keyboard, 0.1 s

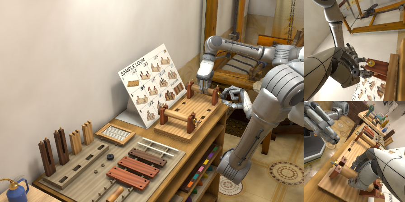R 258 829 1517, 5 100 7, -52 9 -85, 26, tips 15 26 134, 25 68 135, 7 68 135, -11 47 60. L 332 811 1405, -85 16 51, -24 74 -63, 21, tips 15 -31 134, 26 -68 135, 7 -69 135, -11 -46 61. Base. Camera 1678, -1 51 86, 100 2 0

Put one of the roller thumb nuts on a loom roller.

R> x15 L> d5 f3 w6 i5 q1 l2 x15
